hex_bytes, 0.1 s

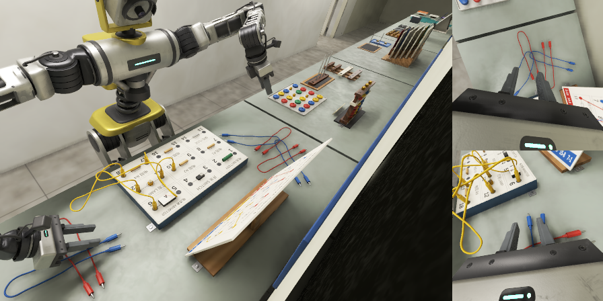R -284 613 310, 67 57 47, 57 0 -82, 37. L 195 410 818, 45 88 15, 31 0 -95, 37. Base. Camera 1470, 7 67 74, 99 -11 0

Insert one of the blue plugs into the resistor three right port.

7DD804878800800800C1B800800800800800800AA8800800800
